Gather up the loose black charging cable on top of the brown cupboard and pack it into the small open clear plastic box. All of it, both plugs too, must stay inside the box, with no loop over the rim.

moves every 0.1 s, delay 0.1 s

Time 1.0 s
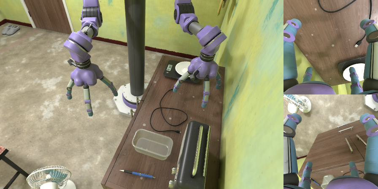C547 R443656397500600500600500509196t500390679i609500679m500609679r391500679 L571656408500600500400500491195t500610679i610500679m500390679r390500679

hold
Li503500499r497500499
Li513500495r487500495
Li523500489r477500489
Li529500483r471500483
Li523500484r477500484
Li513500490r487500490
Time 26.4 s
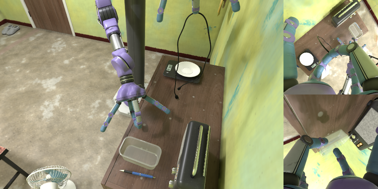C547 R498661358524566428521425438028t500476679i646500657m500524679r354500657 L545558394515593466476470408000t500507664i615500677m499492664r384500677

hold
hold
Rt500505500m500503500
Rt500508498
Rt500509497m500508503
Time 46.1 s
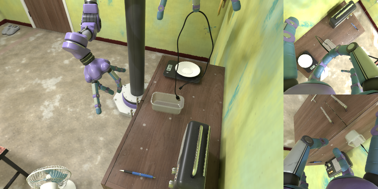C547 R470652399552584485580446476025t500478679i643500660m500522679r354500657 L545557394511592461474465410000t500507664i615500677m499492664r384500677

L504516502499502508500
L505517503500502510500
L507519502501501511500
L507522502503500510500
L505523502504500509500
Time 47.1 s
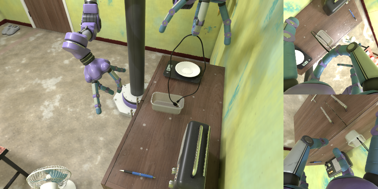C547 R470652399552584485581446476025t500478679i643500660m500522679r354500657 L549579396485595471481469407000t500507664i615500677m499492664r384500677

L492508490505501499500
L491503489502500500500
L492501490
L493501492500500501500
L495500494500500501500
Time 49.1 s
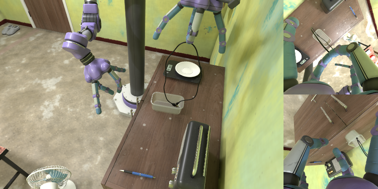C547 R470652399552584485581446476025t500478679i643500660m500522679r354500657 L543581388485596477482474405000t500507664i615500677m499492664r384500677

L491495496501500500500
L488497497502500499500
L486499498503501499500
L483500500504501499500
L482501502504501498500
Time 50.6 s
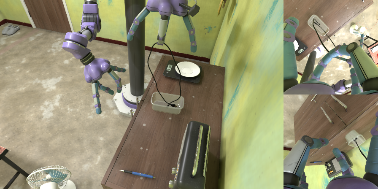C547 R470652399552584485581446476025t500478679i643500660m500522679r354500657 L519584393492599494478492403000t500507664i615500677m499492664r384500677

L499510500
L500508500501500500500
L500507501
L500505501
L499504500
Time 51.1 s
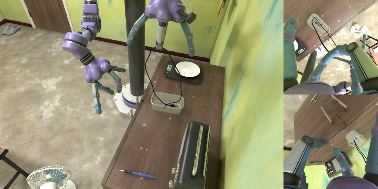C547 R470652399552584485581446476025t500478679i643500660m500522679r354500657 L519589393493600495478494403000t500507664i615500677m499492664r384500677

hold
L500500500
hold
hold
hold
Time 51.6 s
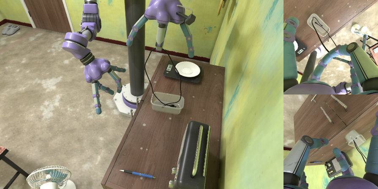C547 R470652399552584485581446476025t500478679i643500660m500522679r354500657 L519590393492600495478494403000t500507664i615500677m499492664r384500677

hold
hold
hold
hold
hold
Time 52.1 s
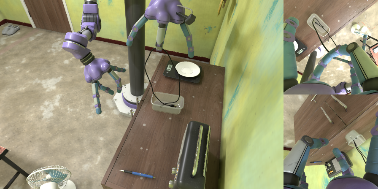C547 R470652399552584485581446476025t500478679i643500660m500522679r354500657 L519590393492600495478494403000t500507664i615500677m499492664r384500677

hold
hold
hold
hold
hold
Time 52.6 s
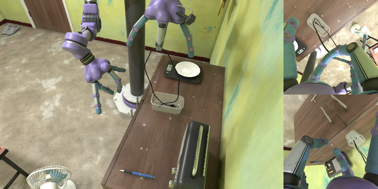C547 R470652399552584485581446476025t500478679i643500660m500522679r354500657 L519590393492600495478494403000t500507664i615500677m499492664r384500677

hold
hold
hold
hold
hold
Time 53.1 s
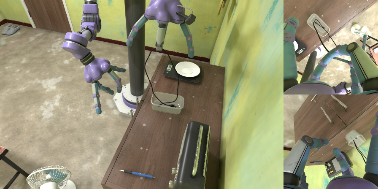C547 R470652399552584485581446476025t500478679i643500660m500522679r354500657 L519590393492600495478494403000t500507664i615500677m499492664r384500677

hold
hold
hold
hold
hold
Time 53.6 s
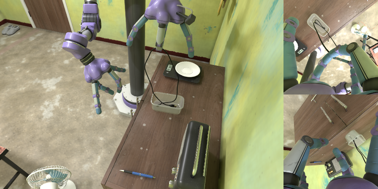C547 R470652399552584485581446476025t500478679i643500660m500522679r354500657 L519590393492600495478494403000t500507664i615500677m499492664r384500677

hold
hold
hold
hold
hold
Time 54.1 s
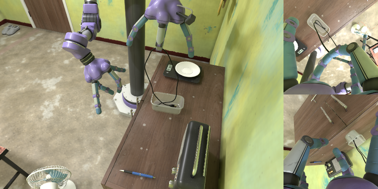C547 R470652399552584485581446476025t500478679i643500660m500522679r354500657 L519590393492600495478494403000t500507664i615500677m499492664r384500677

hold
hold
hold
hold
hold
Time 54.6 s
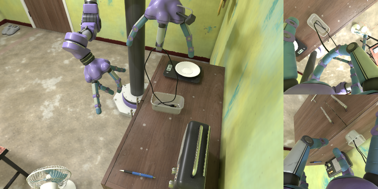C547 R470652399552584485581446476025t500478679i643500660m500522679r354500657 L519590393492600495478494403000t500507664i615500677m499492664r384500677

hold
hold
hold
hold
hold
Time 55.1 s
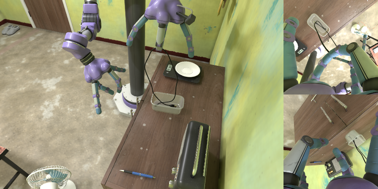C547 R470652399552584485581446476025t500478679i643500660m500522679r354500657 L519590393492600495478494403000t500507664i615500677m499492664r384500677

hold
hold
hold
L500505500501500499500
L502511501
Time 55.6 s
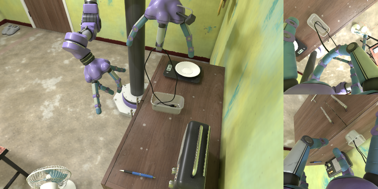C547 R470652399552584485581446476025t500478679i643500660m500522679r354500657 L519590393493600495478494403000t500507664i615500677m499492664r384500677

L505517502501499498500
L509520502502499497500
L513519502503498496500
L517515503502497496500
L520513503502496496500
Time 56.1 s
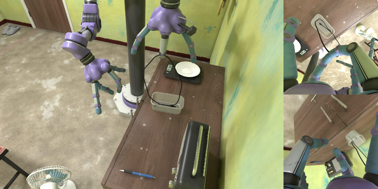C547 R470652399552584485580446476025t500478679i643500660m500522679r354500657 L524599394498600499480499402000t500507664i615500677m499492664r384500677

L522513503502495497500
L520512502501491499500
L517513502501487500500
L510511501500480500500
L503510501499473500500
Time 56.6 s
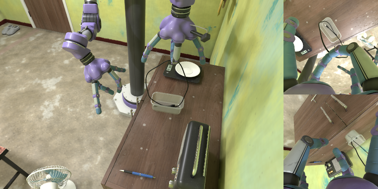C547 R470652399552584485580446476025t500478679i643500660m500522679r354500657 L534605395501600501498501400000t500507664i615500677m499492664r384500677

L500507500499469500500
L500505500500469500500
L500504500500469500500
L499503500500469499500
L499503500500469499500
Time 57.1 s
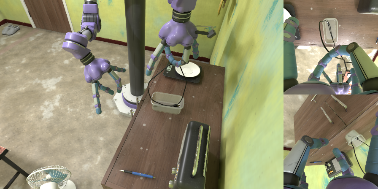C547 R470652399552584485581446476025t500478679i643500660m500522679r354500657 L534609395500600500553500415000t500507664i615500677m500492665r384500677

L500503500500469500500
L501504500500469500500
L500504500500469500500
L499505500500469500500
L500505500500469500500
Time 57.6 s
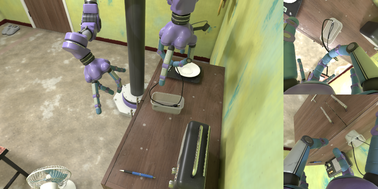C547 R470652399552584485581446476025t500478679i643500660m500522679r354500657 L534611395500600500591500459000t500507664i615500677m500492665r384500677

L501506500500469500500
L500506500500469500500
L500506500500469500500
L500506500500470500500
L500505500500476500500
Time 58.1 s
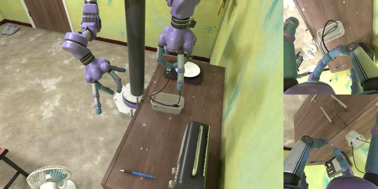C547 R470652399552584485581446476025t500478679i643500660m500522679r354500657 L534614395500600501599500516000t500507664i615500677m500492665r384500677

L500504500500483500500
L500502501500491500500
hold
L500500500500500500500
hold
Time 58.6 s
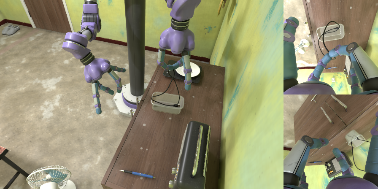C547 R470652399552584485581446476025t500478679i643500660m500522679r354500657 L534615395500600500593500537000t500507664i615500677m500492665r384500677

hold
L500500500500499500500
L500501500500493500500
L500502500500487500500
L500504500500479500500
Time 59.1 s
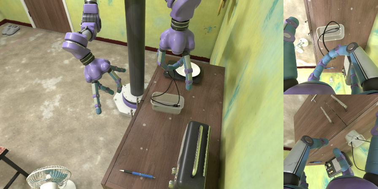C547 R470652399552584485581446476025t500478679i643500660m500522679r354500657 L534616395500600500590500544000t500507664i615500677m500492665r384500677

L499506500500473500500
L499507500500470500500
L499507500500470500500
L500508500500471500500
L500508500499471500500
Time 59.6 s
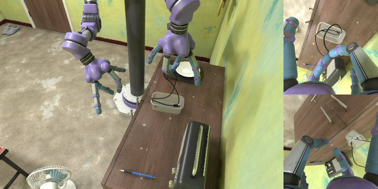C547 R470652399552584485581446476025t500478679i643500660m500522679r354500657 L534619395500600501557499582000t500507664i615500677m500492665r384500677

L500508499499470500500
L500509500500470500500
L501511500500470500500
L500512500500470500500
L500511500500470500500
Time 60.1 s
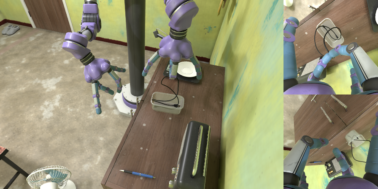C547 R470652399552584485581446476025t500478679i643500660m500522679r354500657 L534624395500600500503500600000t500507664i615500677m500492665r384500677

L500511500500471500500
L500513500500471500500
L500514500499470500500
L500514500499470500500
L500515500500470500500
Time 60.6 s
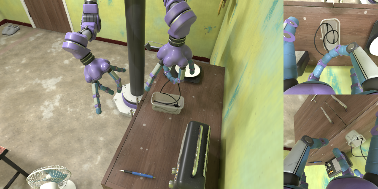C547 R470652399552584485581446476025t500478679i643500660m500522679r354500657 L534631395501600500449500586000t500507664i615500677m501492665r384500677

L500515500500470500500
L500515500499471500500
L500513500499477501500
L500510500499484501500
L500506500500491500500
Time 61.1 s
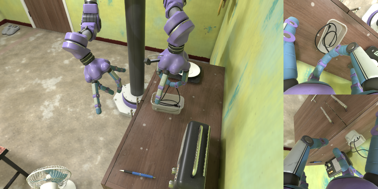C547 R470652399552584485581446476025t500478679i643500660m500522679r354500657 L534639395500600500414500551000t500507664i615500677m501492665r384500677

hold
hold
hold
hold
hold
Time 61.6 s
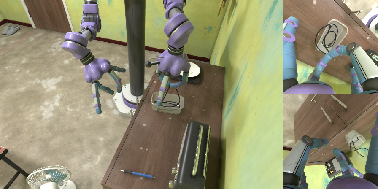C547 R470652399552584485581446476025t500478679i643500660m500522679r354500657 L534640395500600500412500547000t500507664i615500677m501492665r384500677

hold
hold
L501500503501495500500
L502501506502489499500
L502502508502483499500
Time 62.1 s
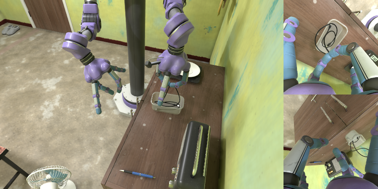C547 R470652399552584485581446476025t500478679i643500660m500522679r354500657 L534640396500600501409500542000t500507664i615500677m501492665r384500677

L502503510501479499500
L503505512500477499500
L502506512500476500500
L502508512500476500500
L503508511499477500500
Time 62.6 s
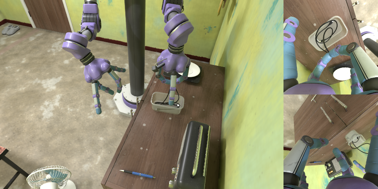C547 R470652399552584485580446476025t500478679i643500660m500522679r354500657 L536642402501600501400500503000t500507664i615500677m501492665r384500677

L502508509499481501500
L501506506500487501500
L501504503500493500500
L500501500500498500500
hold
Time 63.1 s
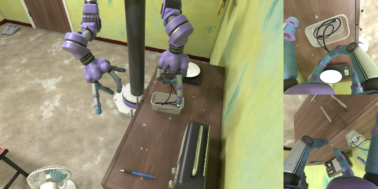C547 R470652399552584485580446476025t500478679i643500660m500522679r354500657 L536645405500600500403500477000t500507664i615500677m501492665r384500677

hold
L502504499
L503508498
L503514496
L502518494
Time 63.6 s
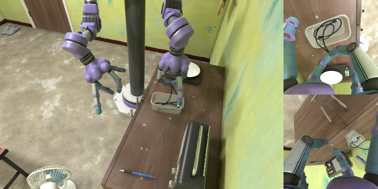C547 R470652399552584485581446476025t500478679i643500660m500522679r354500657 L537647404499600500403499477000t500507664i615500677m501492665r384500677

L502520493499501500500
L501520492499502500500
L499520491499503500500
L498518491498503500500
L498514493498503499500
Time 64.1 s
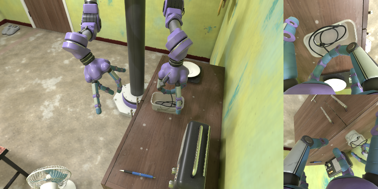C547 R470652399552584485581446476025t500478679i643500660m500522679r354500657 L537658400499600500402499480000t500507664i615500677m501492665r384500677

L498511495498503499500
hold
L499502499499501500500
hold
hold
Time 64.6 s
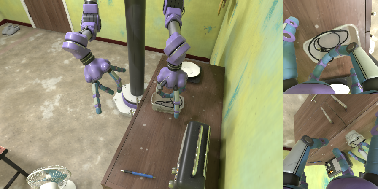C547 R470652399552584485581446476025t500478679i643500660m500522679r354500657 L536662398500600498401500484000t500507664i615500677m501492665r384500677

L500502499499501501500
L499505497499503501500
L499508496498505500500
L499509495498507500500
L498512496498509500500
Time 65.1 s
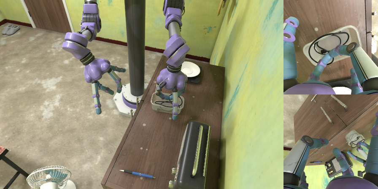C547 R470652399552584485581446476025t500478679i643500660m500522679r354500657 L536664397499600496401499490000t500507664i615500677m501492665r384500677

L498512495497510500500
L498512497497511500500
L498511497498512499500
L499510498498510499500
L499507499498508499500
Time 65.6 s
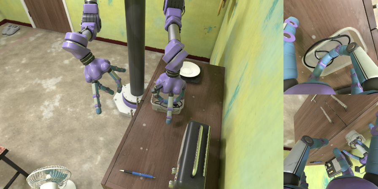C547 R470652399552584485581446476025t500478679i643500660m500522679r354500657 L535670395499600493400500510000t500507664i615500677m501492665r384500677

hold
hold
hold
hold
L500500500500502500500t500492493i503500498m499512490r497500499
L499500500500505500500t500500496i515500492m499504494r487500493
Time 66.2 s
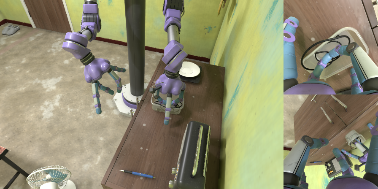C547 R470652399552584485581446476025t500478679i643500660m500522679r354500657 L535672395499600491401500515000t500507664i615500677m501492665r384500677

L499500500500508500500t500508498i524500486m499494497r479500488
L500500500500510500500t500511499i522500486m499490499r474500483
L500500501500511500500t500511501i515500489m499488501
L500500501500510500500t500505501m500493502r490500492
L499501501500508500500t500501500
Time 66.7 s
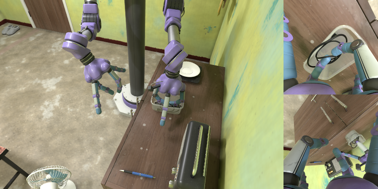C547 R470652399552584485581446476025t500478679i643500660m500522679r354500657 L534672395498600491404501530014t500517663i639500664m500484662r357500661

L499500500501506500500i505500496
Li505500496m500501500r499500499
L500499500500501500500i503500497
hold
Li502500498
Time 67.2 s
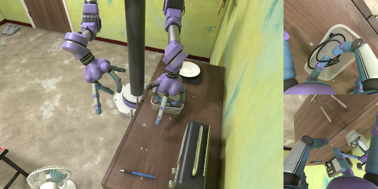C547 R470652399552584485581446476025t500478679i643500660m500522679r354500657 L534672395497600492408500538017t500518663i645500659m500482663r354500658

Lt500506500m500494500
L501499500t500509500m500490500
L501497500501501500500
L501495500
L501494500501501499500
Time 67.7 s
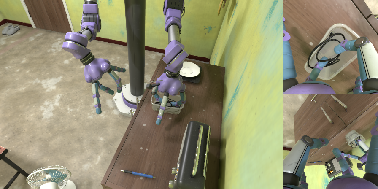C547 R470652399552584485581446476025t500478679i643500660m500522679r354500657 L534671395497600493408500539032t500526663i644500659m500474663r354500657

L502493501501502499500
L501491501502503499500
L501489501502503500500
L500487500502503500500
L500486499501505499500
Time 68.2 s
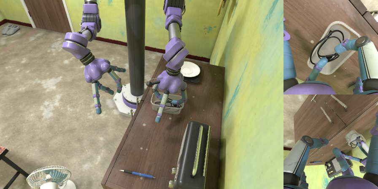C547 R470652399552584485581446476025t500478679i643500660m500522679r354500657 L535667396498600495410500543036t500527663i644500659m500472663r354500657

L500484500502507499500
L500483500502510500500
L500482498501512500500
L500482497500515499500
L500483496500516499500
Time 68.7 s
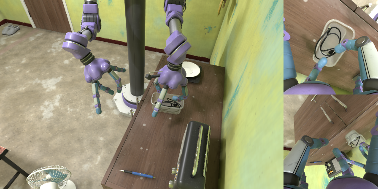C547 R470652399552584485581446476025t500478679i643500660m500522679r354500657 L535658395499600498417500556036t500527663i644500659m500472663r354500657

L501487496500513499500
L501491497499509499500
L500496499500505500500
L499499500500502500500
L500500499
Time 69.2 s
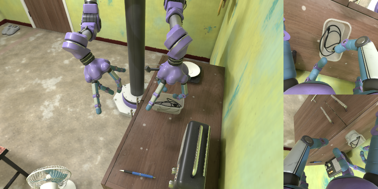C547 R470652399552584485581446476025t500478679i643500660m500522679r354500657 L535652394499600497431502572036t500527663i644500659m500472663r354500657

hold
hold
L500499498499503500500t500506500m500494500
L499498494497507499500t500510505m500490505
L499497490495511498500
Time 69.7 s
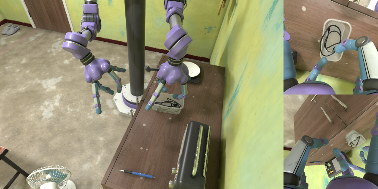C547 R470652399552584485581446476025t500478679i643500660m500522679r354500657 L535652393499600496433502574038t500529663i644500659m500471663r354500657

L498497488494514497500t500504503
L498497487493516497500t500501501
L497498486493517497500t500502501
L497498486492517497500t500501500
L498498485492517497500t500500499
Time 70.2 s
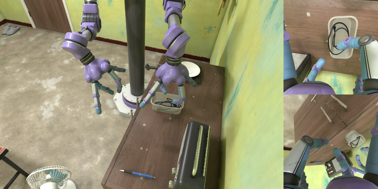C547 R470652399552584485581446476025t500478679i643500660m500522679r354500657 L534651386502599486455513588055t500537668i644500659m500462668r354500657

L498500486492517497500t500499500
L499501485492517497500t500500501
L498503486492517497500
L498503486492517497500
L499504486493516497500
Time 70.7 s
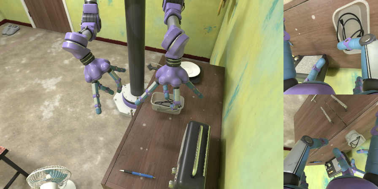C547 R470652399552584485581446476025t500478679i643500660m500522679r354500657 L533650378500596472486528595055t500537668i644500659m500462668r354500657

L499504487493514497500
L499503490494511498500
L499504494496508499500
hold
hold
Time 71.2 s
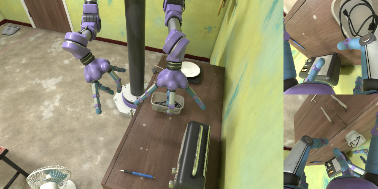C547 R470652399552584485581446476025t500478679i643500660m500522679r354500657 L532652372496592462510538592055t500537668i644500659m500462668r354500657

hold
hold
L501505500501498500500
L501510501502497501500
L502512501502496502500
